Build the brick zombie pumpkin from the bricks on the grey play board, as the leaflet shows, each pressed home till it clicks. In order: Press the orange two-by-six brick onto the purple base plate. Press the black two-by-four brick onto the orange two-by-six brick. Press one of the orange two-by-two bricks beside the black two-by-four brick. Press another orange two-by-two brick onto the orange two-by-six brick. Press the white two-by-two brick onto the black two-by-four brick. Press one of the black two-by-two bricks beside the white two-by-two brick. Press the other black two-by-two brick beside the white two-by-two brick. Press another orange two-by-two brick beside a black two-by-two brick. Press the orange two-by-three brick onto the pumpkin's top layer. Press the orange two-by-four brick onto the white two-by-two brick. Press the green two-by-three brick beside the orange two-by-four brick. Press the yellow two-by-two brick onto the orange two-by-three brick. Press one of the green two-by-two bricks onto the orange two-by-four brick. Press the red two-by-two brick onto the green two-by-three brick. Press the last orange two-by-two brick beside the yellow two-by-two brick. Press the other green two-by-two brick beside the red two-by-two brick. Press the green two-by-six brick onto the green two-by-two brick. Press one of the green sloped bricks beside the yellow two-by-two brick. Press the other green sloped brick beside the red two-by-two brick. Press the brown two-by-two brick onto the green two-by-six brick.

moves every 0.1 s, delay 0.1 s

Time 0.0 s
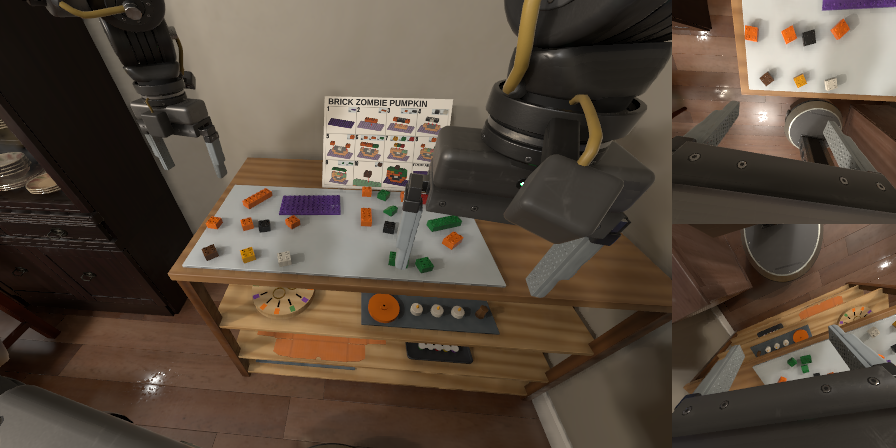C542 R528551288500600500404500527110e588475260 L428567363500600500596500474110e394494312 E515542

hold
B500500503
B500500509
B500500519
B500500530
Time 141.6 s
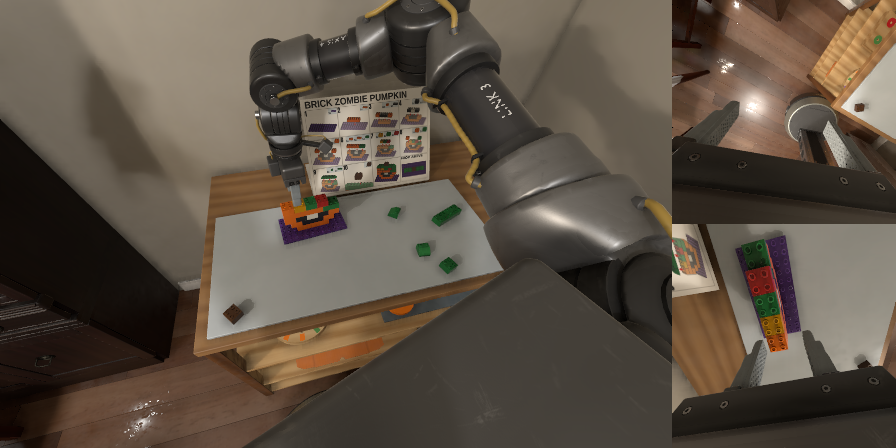C550 R481615367500600501535501406048e534525357 L354563278500600500587500550110e366491217 E470550

R569513481499496500500
R567519480499496499500e562508504
R566519479500496499500e561509500
R567519479500496499500e561510496
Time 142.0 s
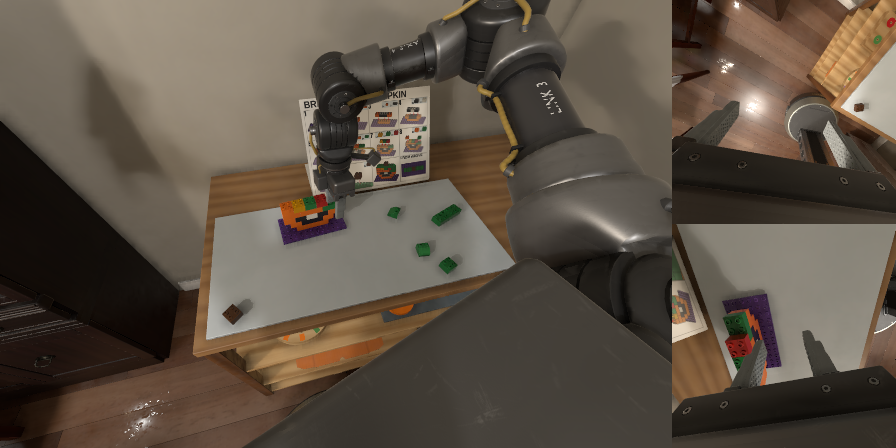C550 R503621360500600500539501408048e559527359 L354563277500600500587500550110e366491216 E470550

R567518480499495500500
R568518480499495500500
R568519480499496500500
R567519480500496499500
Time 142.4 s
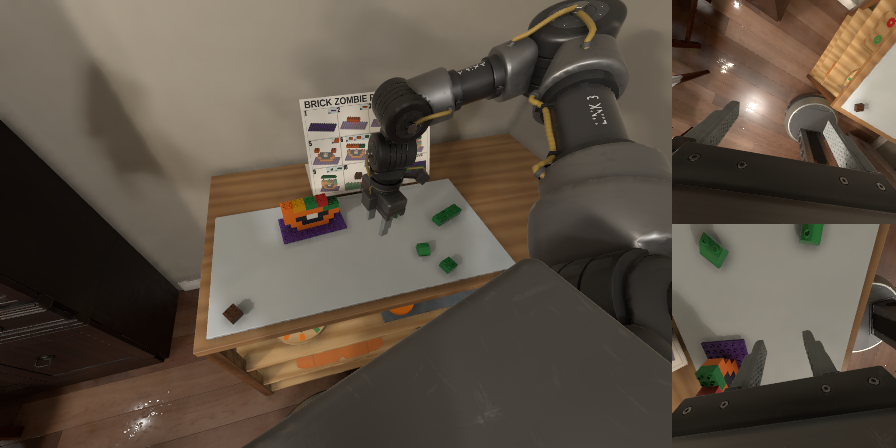C550 R533629351499600500545500411048e585533354 L354563277500600500587500550110e366491216 E470550

R565519480500496499500
R566519480500496499500
R565519480500496500500
R561519482500496500500
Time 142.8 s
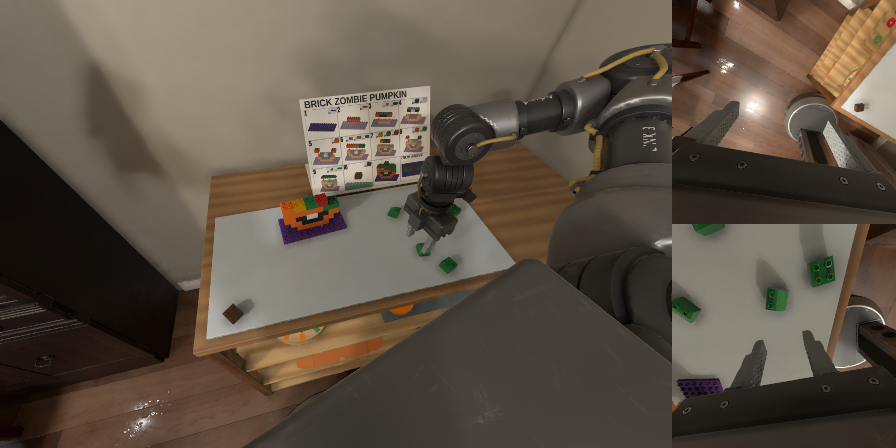C550 R555635344500600500550500413048e611544340 L354563278500600500587500550110e366491217 E470550

R552518484500496500500
R537516489500497499500
R521513493500498499500
R509508497
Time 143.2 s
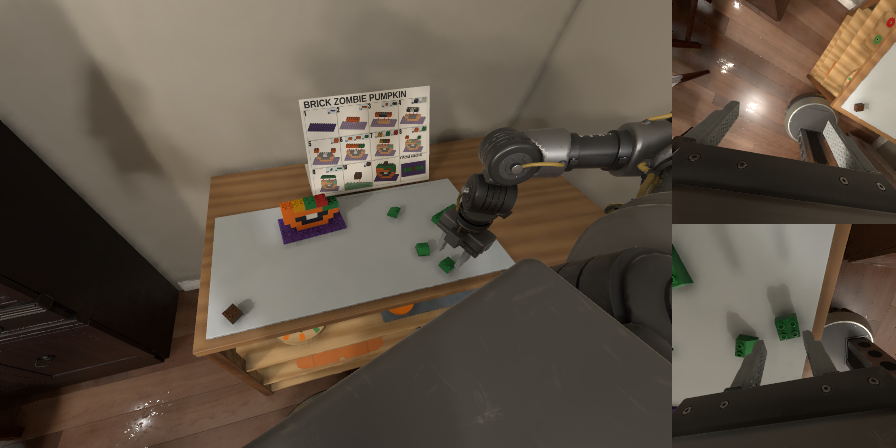C550 R571642339500600500554500416048e626552326 L354563278500600500587500550110e366491217 E470550

hold
hold
hold
R500509500
R499518500
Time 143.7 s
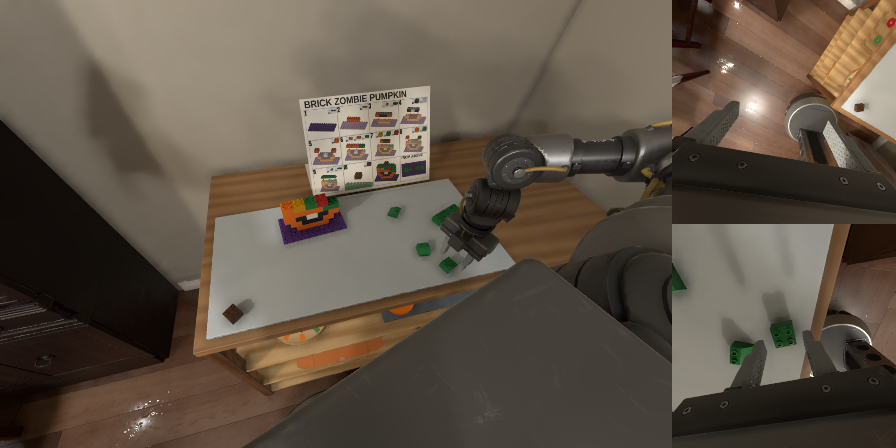C550 R572643339500600500554500416048e626552326 L354563278500600500587500550110e366491217 E470550

R500521500
R500517500
R500510500
hold
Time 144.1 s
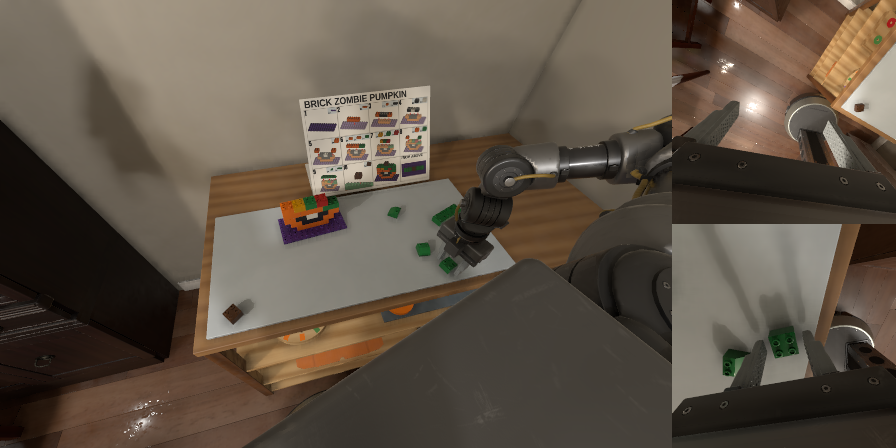C550 R572650339500600500554500416048e624553328 L354563277500600500587500550110e366491216 E470550

hold
hold
R500500500500499500460
R500500500500499500460
R500500500500500500460
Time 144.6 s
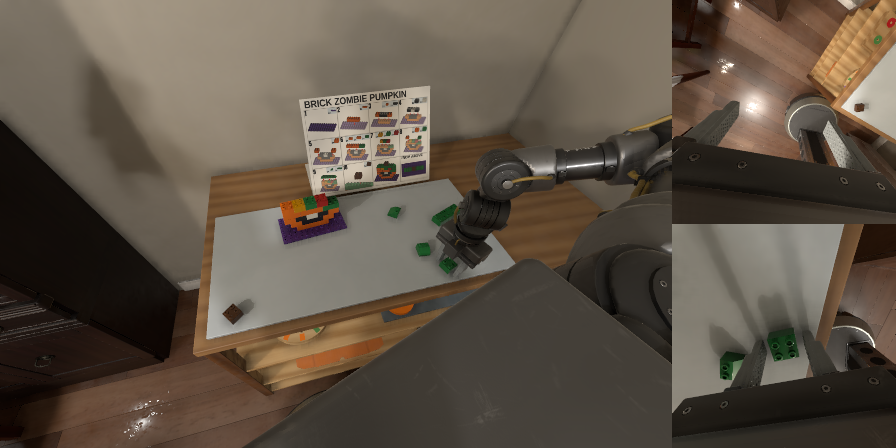C550 R572650339500600500554500416041e624553328 L354563278500600500587500550110e366491217 E470550

R500500500500500500466
R500498500
R500492500
R496484502
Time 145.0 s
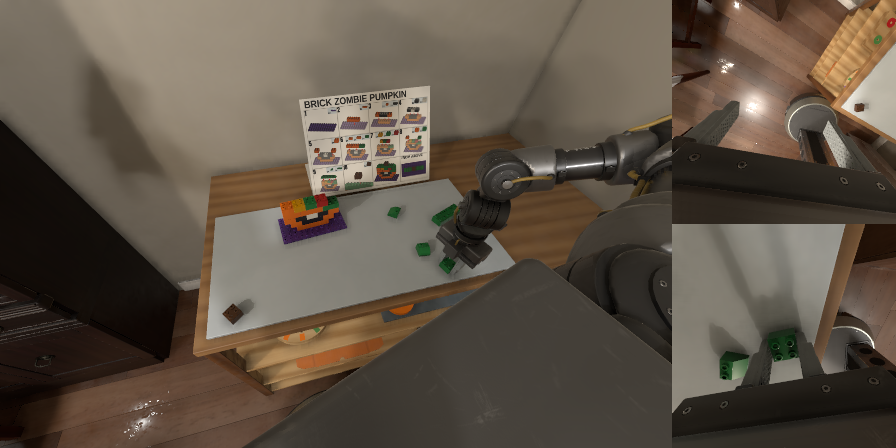C550 R572649339500600500554500416031e624553327 L354563278500600500587500550110e366491217 E470550

R483474509500501500500e491495511 Le500500499
R468469517500502500500e477489526
R453471525499504500500e459482541
R445476531500505500500
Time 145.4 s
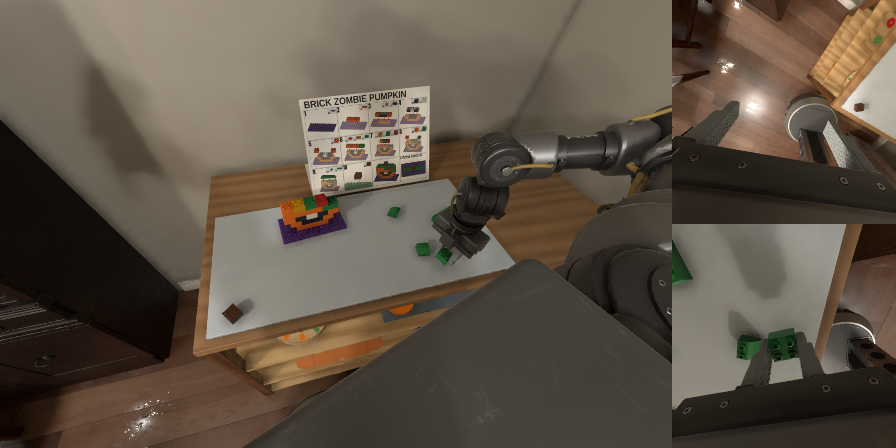C550 R564640344500600500553500415031e617549336 L354563278500600500587500550110e366491217 E470550

R441480533500506500500
R441482532500505500500
R441482532500505500500e442478532
R441483532500506500500e438475527
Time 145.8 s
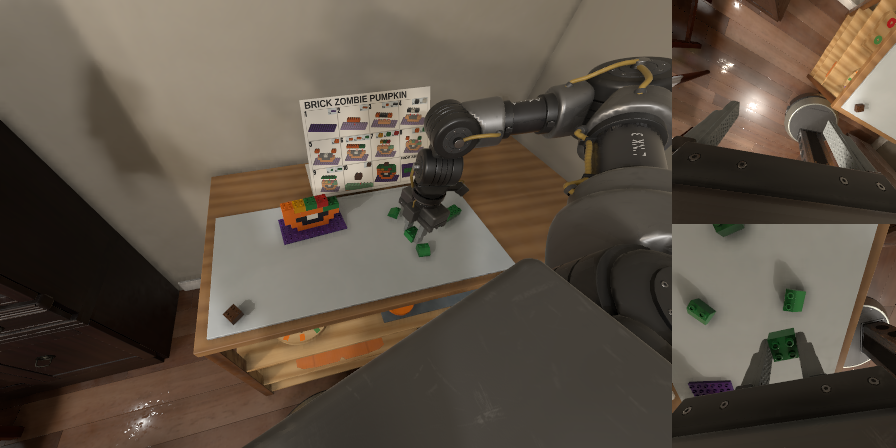C550 R538632358500600499546499411031e594542351 L354563278500600500587500550110e366491217 E470550

R442483532501506500500e440476521
R441483533501506501500e441481516
R442483532500505501500e442488513
R442483532500505501500e441491510
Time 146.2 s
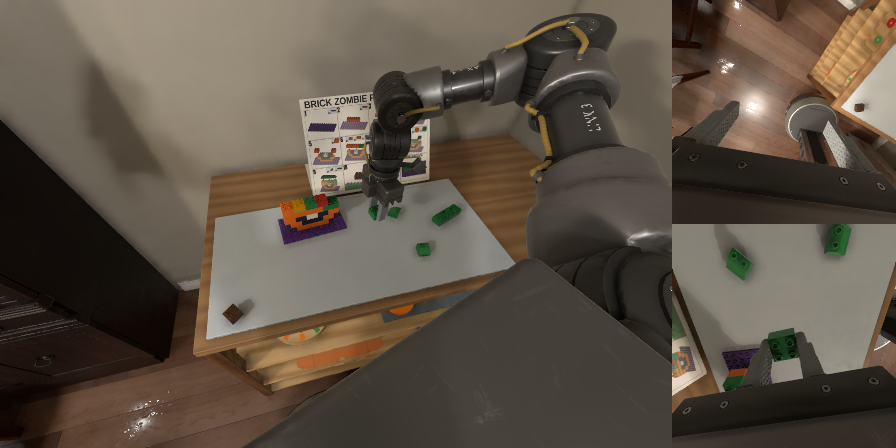C550 R516625371500600500539500408031e571533359 L354563278500600500587500550110e366491217 E470550

R445486530500506500500e442494507
R453492526501506500500e449496503
R466499518501504500500
R481504510501502500500
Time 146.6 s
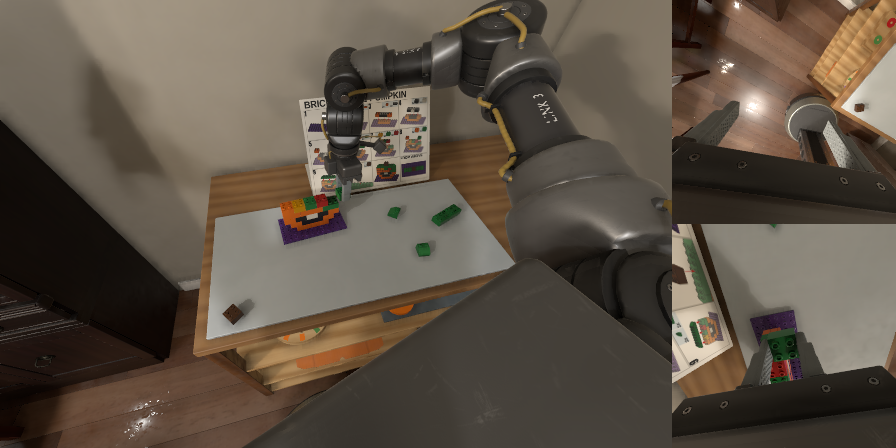C550 R498621380500600499532499405031e551532360 L354563277500600500587500550110e366491216 E470550

R494506504
hold
hold
hold
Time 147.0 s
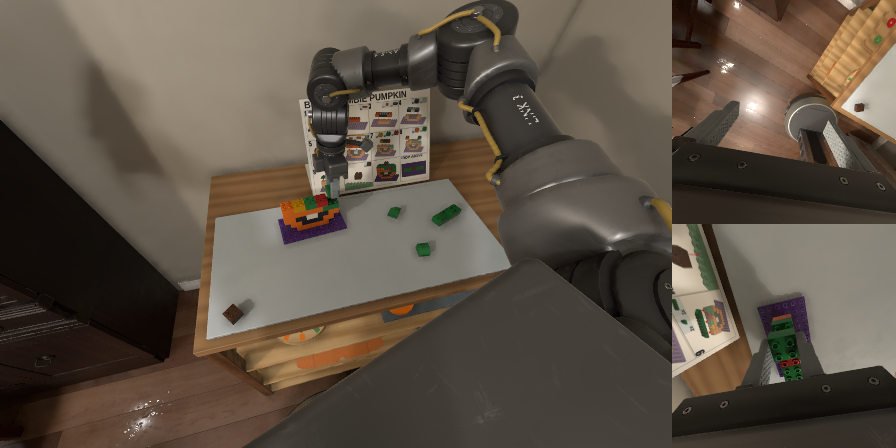C550 R495623382500600500531500405031e548533361 L354563278500600500587500550110e366491217 E470550

hold
R500505500
R500510500
R499513500
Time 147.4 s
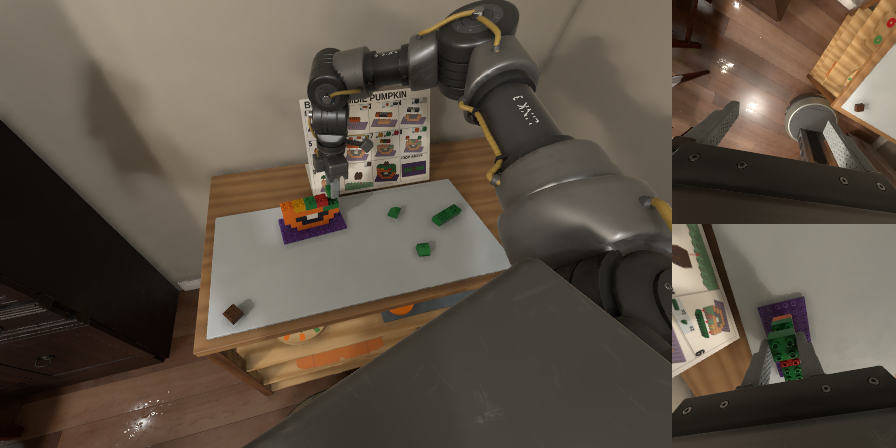C550 R495624382500600500531500405031e548534361 L354563278500600500587500550110e366491217 E470550

R498512500
R499509500
R500508499
R500509499
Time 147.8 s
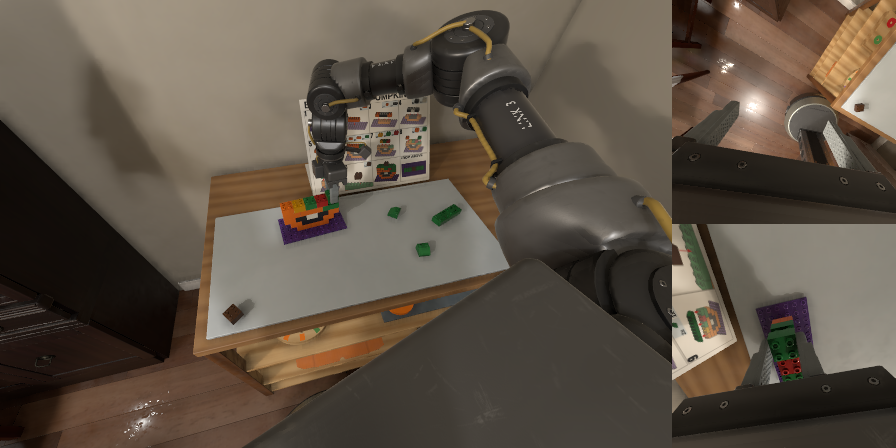C550 R495628382500600500531500405031e547537361 L354563278500600500587500550110e366491217 E470550

R500511500
R500509500
hold
R500503500
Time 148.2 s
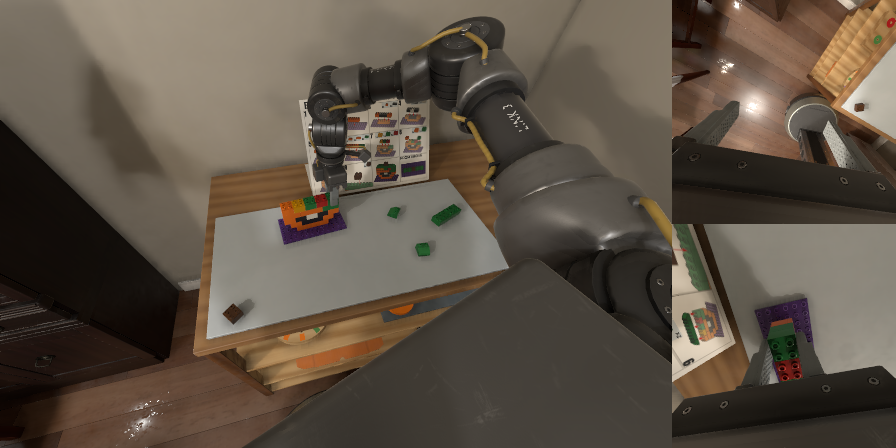C550 R495630382500600500531500405031e547538362 L354563278500600500587500550110e366491217 E470550

R500501500
R500500500
hold
hold
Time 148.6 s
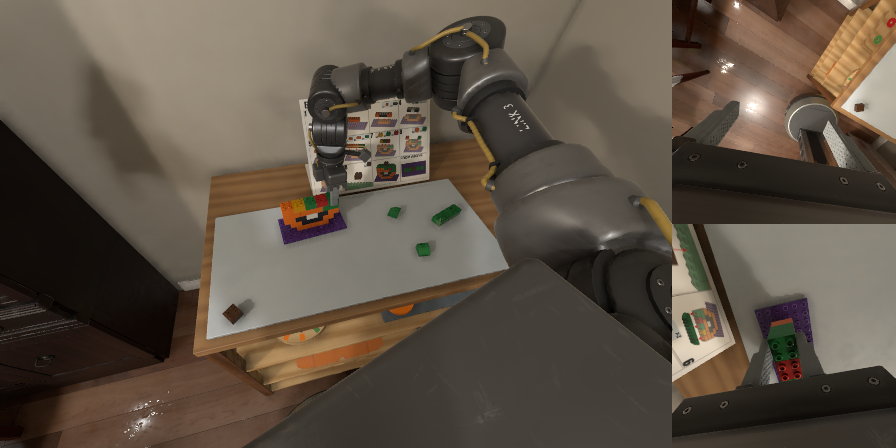C550 R495630382500600500531500405031e547538361 L354563278500600500587500550110e366491217 E470550

R500500500500500500517
hold
hold
hold
R500496500
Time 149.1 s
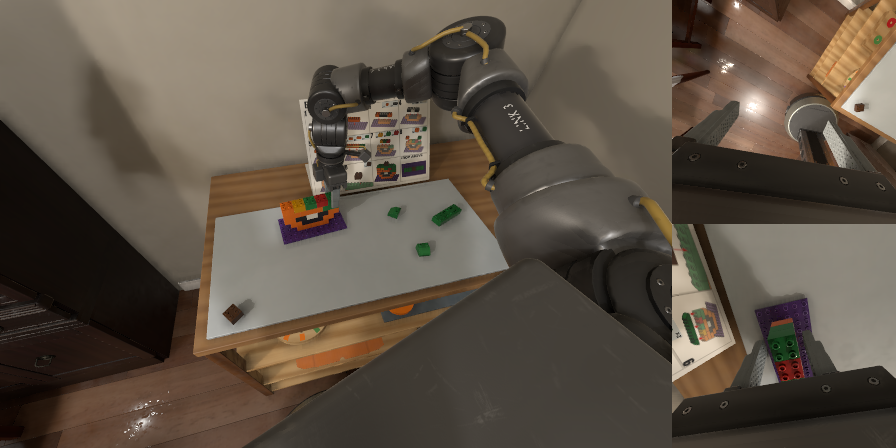C550 R495630382500600500531500405048e547538361 L354563278500600500587500550110e366491217 E470550

R500489500
R506478500
R517466500500499500500e520477496
R534466501500497500500e533470493
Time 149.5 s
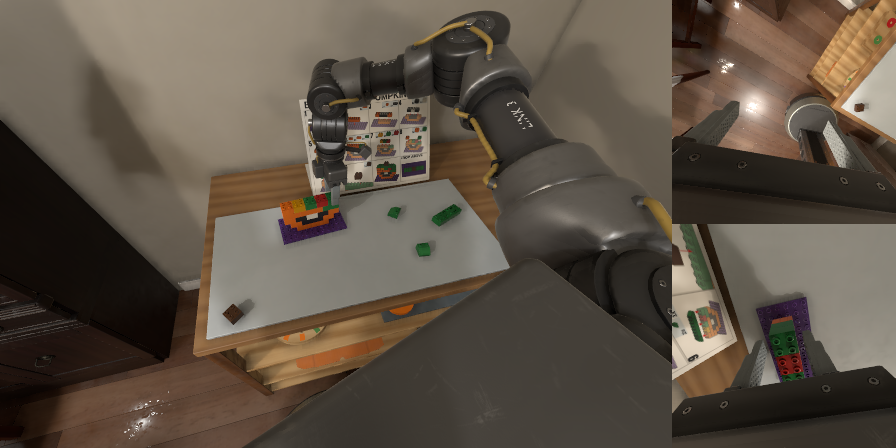C550 R496624382500600500531500405048e551533361 L354563277500600500587500550110e366491216 E470550

R550478501499496500500e545477492
R562494501499495500500e555489491
R566504502499495500500
R566508502500495500500
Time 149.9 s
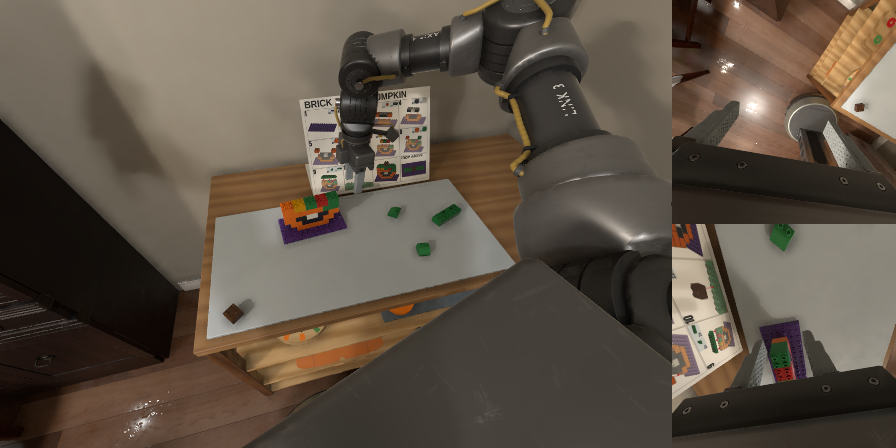C550 R519617382500600500538500407048e570527357 L354563278500600500587500550110e366491217 E470550

R566509502500495500500
R566509501500495500500
R565510501500495499500
R563514502500495499500
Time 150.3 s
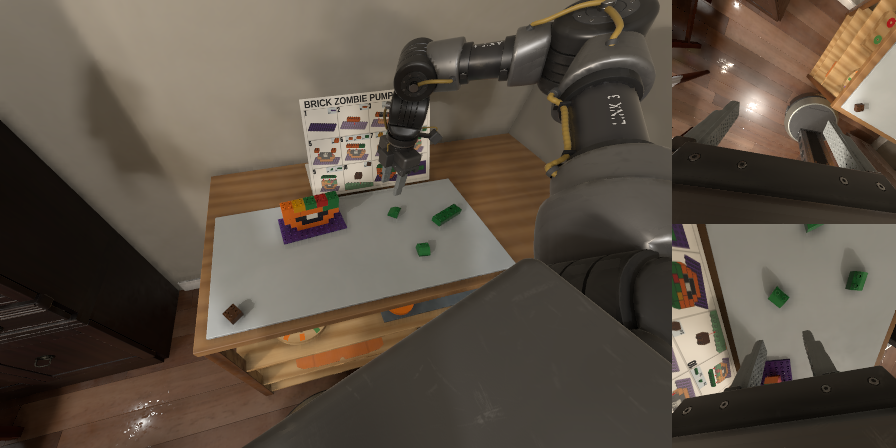C550 R541620383499600500543500410048e592532351 L354563278500600500587500550110e366491217 E470550

R562522502500495499500
R559529502500495500500
R558534501500495500500
R554533501500495500500
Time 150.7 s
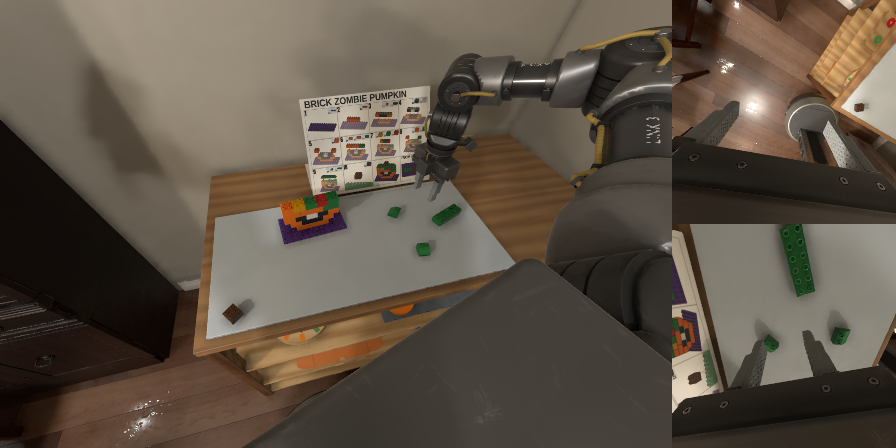C550 R568631383499600499550500413048e607540343 L354563278500600500587500550110e366491217 E470550

R550527501500495500500e523522484
R539522501501496499500e519518486
R521518501501497499500
R507513500
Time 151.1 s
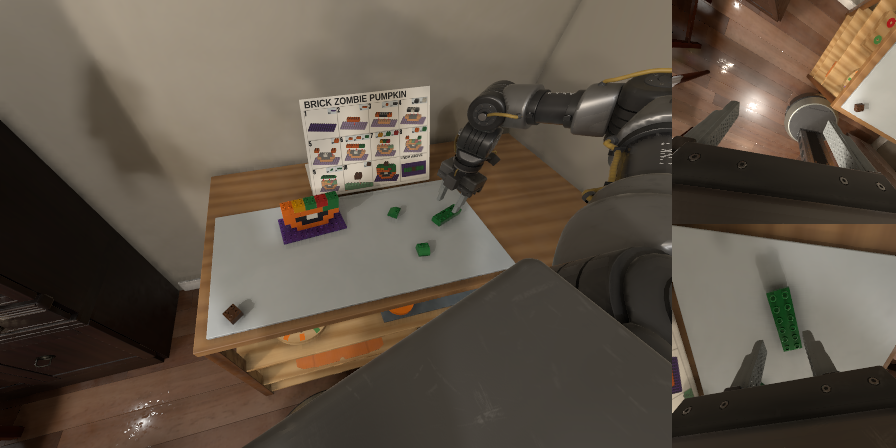C550 R583640384500600500555500416048e614547338 L354562278500600500587500550110e366491217 E470550

R500506501500499500500
hold
hold
hold
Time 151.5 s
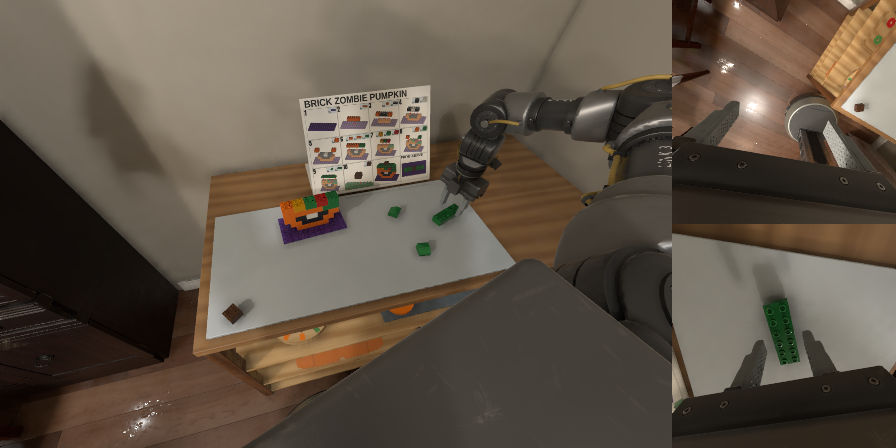C550 R583642384500600500556500417048e614547338 L354562278500600500587500550110e366491217 E470550

R499509500
R499518500e498510503
R499521500
R500517500
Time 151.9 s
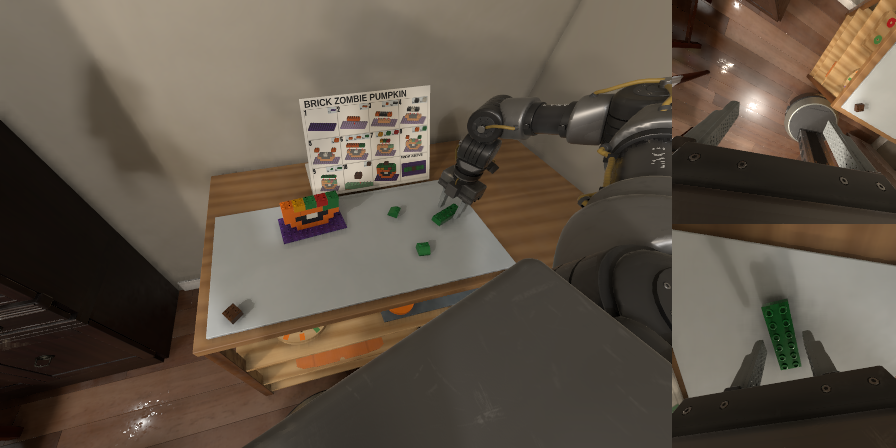C550 R583647384500600499556500417048e613550339 L354562278500600500587500550110e366491217 E470550

R500510500
hold
hold
hold
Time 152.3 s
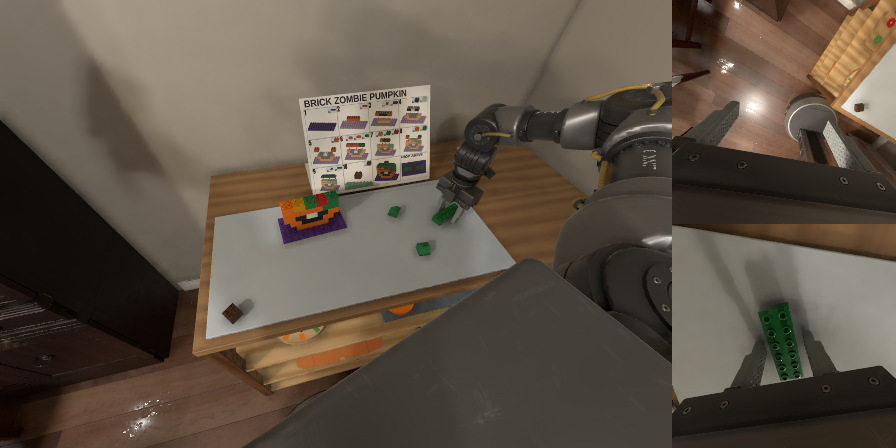C550 R583650384500600500556500417048e612550340 L354562278500600500587500550110e366491217 E470550

hold
R500500500500500500460
R500500500500500500460
R500499500500500500460
R500499499500500500460
R500500499500500500469
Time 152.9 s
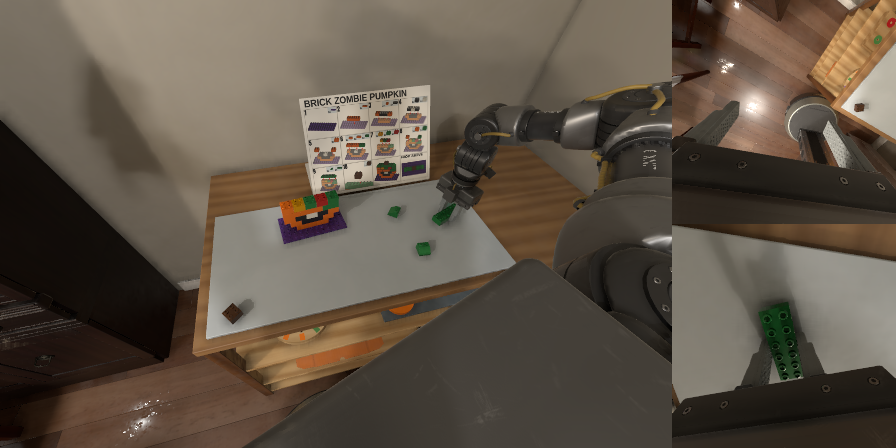C550 R583650384500600500556500417031e612550340 L354562278500600500587500550110e366491217 E470550

R500500500
R499496500
R497488500
R485480499
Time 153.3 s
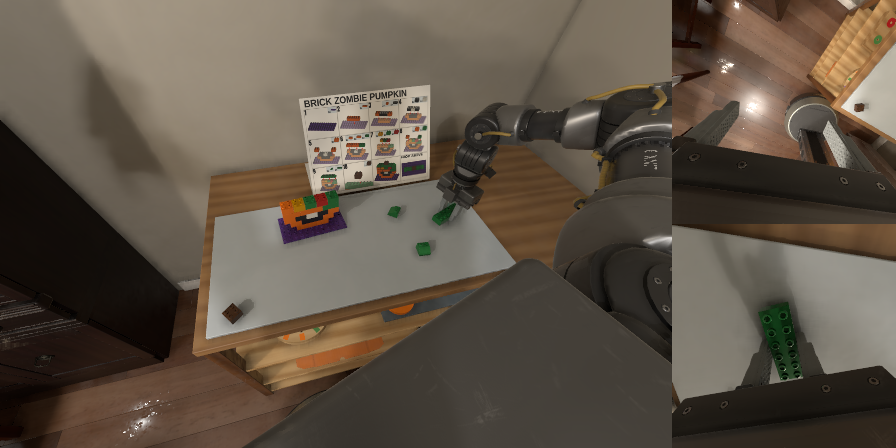C550 R582647384500600500556500417031e613550339 L354562278500600500587500550110e366491217 E470550

R466473497500501500500
R447471496500502500500
R436472496500504500500
R432475496500505500500e462484525
